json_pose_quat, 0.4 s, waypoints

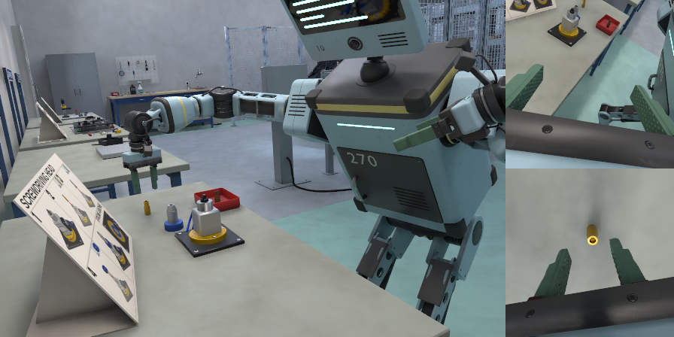R 538 -569 92, 1 -2 -100, 100 7 1, 50. L 329 224 296, 15 -89 -42, -97 -21 9, 110. Base. Camera 1000 614 432, -59 -77 -24, -78 62 -7
{"right": {"position": [0.538, -0.569, 0.092], "rotation": [0.011, 0.682, 0.732, -0.003], "gripper": 0.050}, "left": {"position": [0.329, 0.224, 0.296], "rotation": [0.366, 0.671, -0.512, 0.393], "gripper": 0.110}, "base": [0.000, 0.000, 0.000]}

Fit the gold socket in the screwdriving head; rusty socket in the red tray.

{"right": {"position": [0.541, -0.572, 0.083], "rotation": [-0.001, 0.692, 0.722, -0.001]}}
